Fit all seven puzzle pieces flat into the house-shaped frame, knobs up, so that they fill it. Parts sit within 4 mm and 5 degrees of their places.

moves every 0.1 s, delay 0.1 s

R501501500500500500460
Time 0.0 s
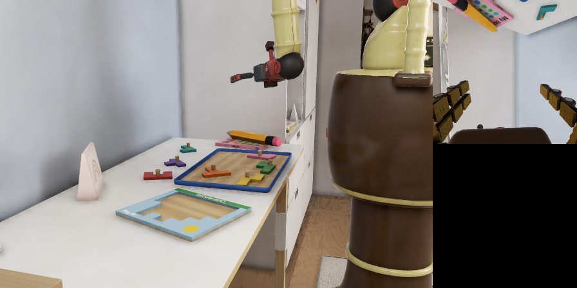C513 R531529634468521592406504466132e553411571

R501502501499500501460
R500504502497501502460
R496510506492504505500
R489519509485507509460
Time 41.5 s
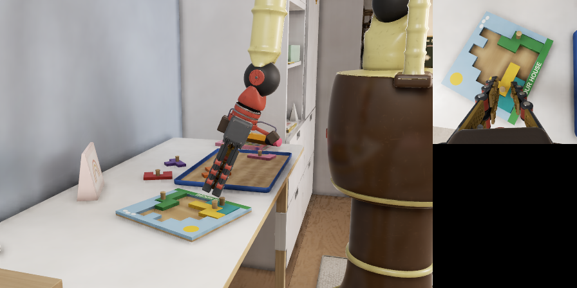C513 R500580507461592507519500598025e547416515

R516492550500514500500
R519499560501517500500
R519501562501518500500
R520502563501519500500
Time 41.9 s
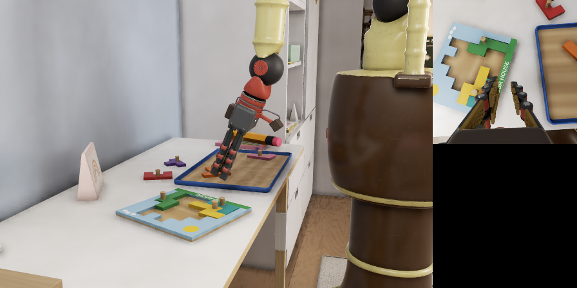C513 R506578528464592515539500592025e547412525

R521502564501519500500
R521501564501519500500
R521501564501518501500
R520501564501518501500
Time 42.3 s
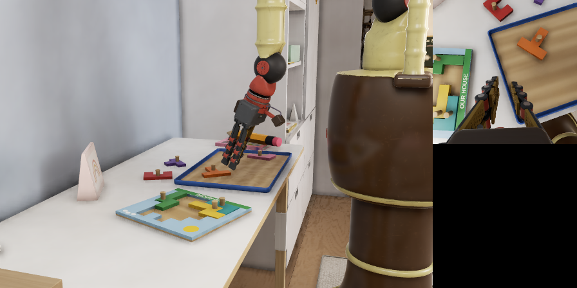C513 R514578554469592524562500579025e545411540

R521501564502518500500
R520501564502519500500
R520501563502519500500
R521501564501519500500
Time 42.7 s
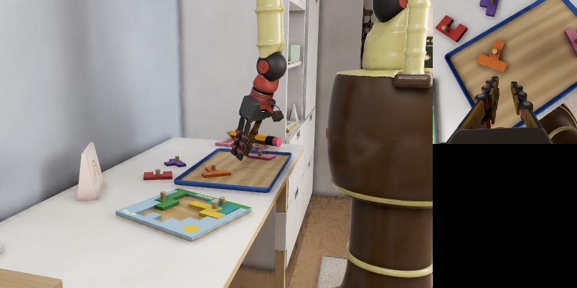C513 R522578579476592532579500561025e543411557

R521501564501519501500
R521501564501518501500
R521501563502518500500
R520501564502519500500
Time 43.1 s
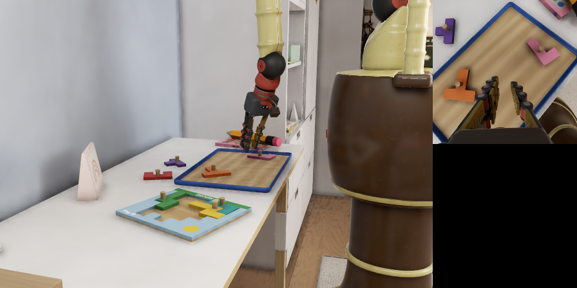C513 R530578604484592537592500539025e545411578

R520502563501519500500
R519504561501518500500
R519507556501516500500
R515512544502513500500
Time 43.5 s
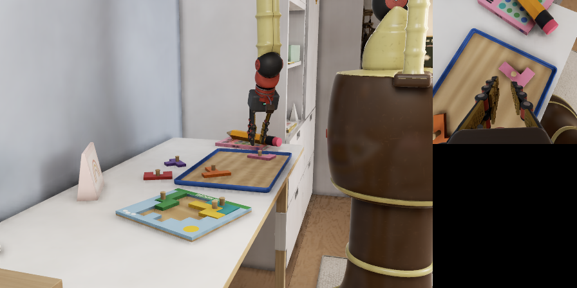C513 R537579628494592539599500515025e549413597

R510515530502509500500
R505514515
R502509505
hold
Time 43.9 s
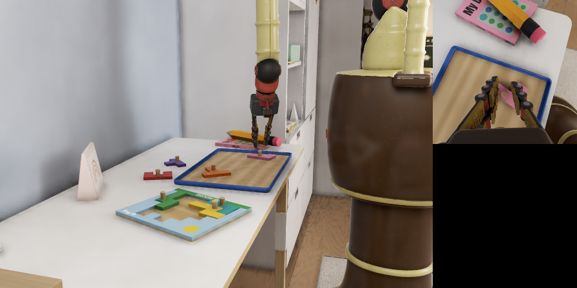C513 R540584636497591541600500507025e549418604

R501502500
hold
hold
hold
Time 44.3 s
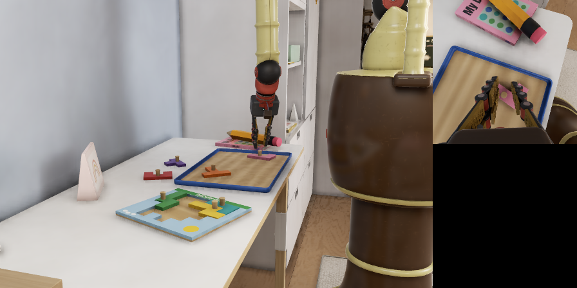C513 R540584636497591541600500507025e548418604

hold
hold
R501501499
R500501498
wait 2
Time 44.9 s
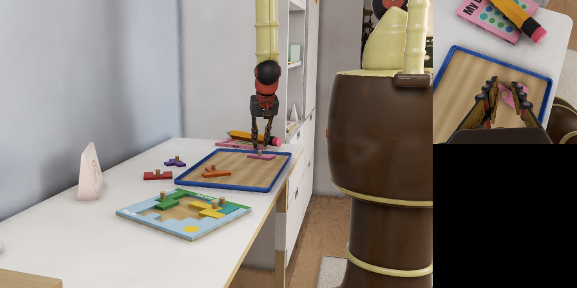C513 R539584636497591541600500507025e548418604

hold
R502501499500501500505
R502501497
R501501495
R501501494499500501500
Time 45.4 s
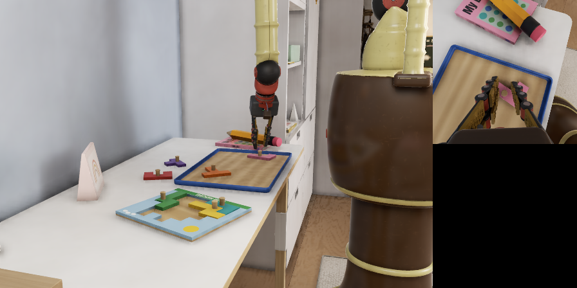C513 R539584635498591541600500507026e547418603

R501503495
R501506498
R500511500
R501514500
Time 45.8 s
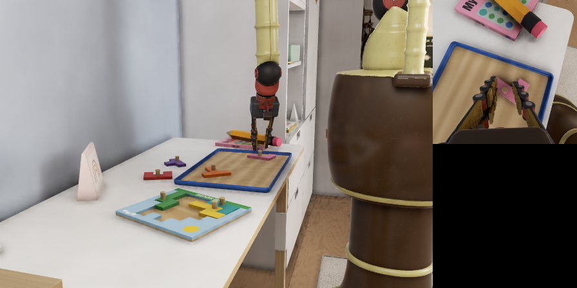C513 R539586633497591541600500506030e547420603

R501513500
R501508500
R501504500
hold
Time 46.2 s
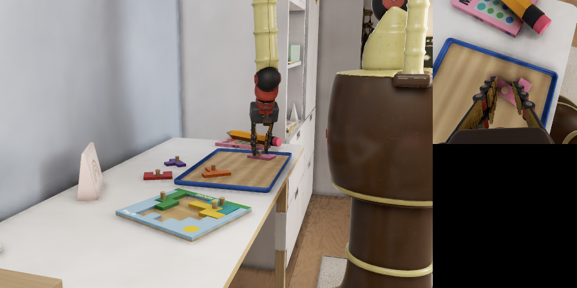C513 R539590633497591541600500506030e546423603

hold
hold
R501501500500500500477
hold
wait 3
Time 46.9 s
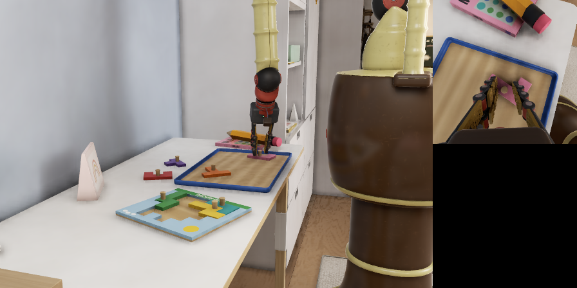C513 R539590633497591541600500507027e545424603

hold
hold
hold
hold
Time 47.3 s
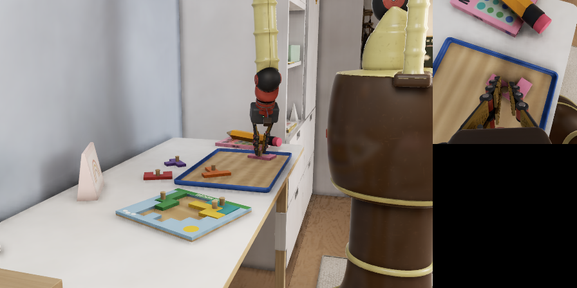C513 R539590633497591541600500507013e545424603

hold
hold
hold
R501499500
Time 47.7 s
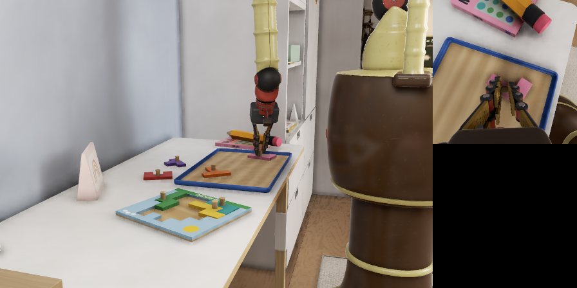C513 R539590633497591541600500507013e545424603

R501496500
R501489500
R501480500
R499475497500497500500
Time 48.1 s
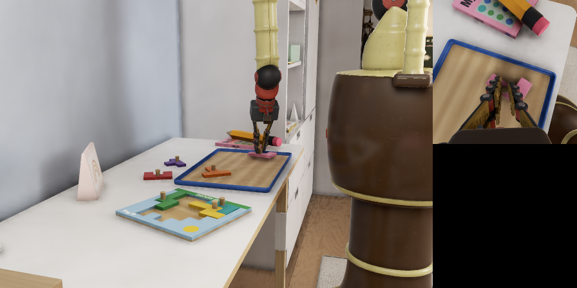C513 R539586633497591541600501507013e547419602

R496478490500493500500
R491485479500484500500
R484493468500475499500
R480499459500468500500
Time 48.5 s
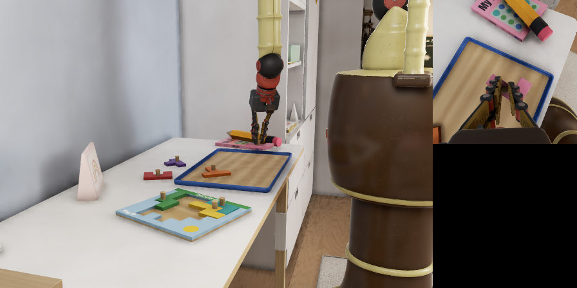C513 R535578626489591539596500527013e550412595

R478502454500464500500
R477501452499462500500
R477501452499461500500
R477501452499461501500
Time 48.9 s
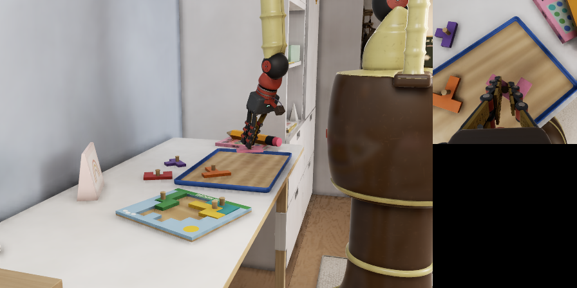C513 R526579607472591530571499571013e549412585

R477501452499462501500
R477500451499462500500
R477501451499461500500e496498489
R477501452499461500500
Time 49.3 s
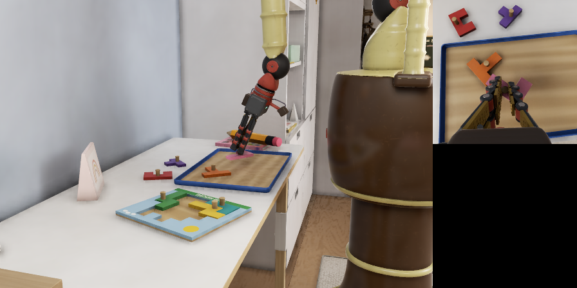C513 R516579587461591511525499597013e548412578

R477501452498461500500
R477500452498461500500
R477500452499461500500
R478500452499462500500
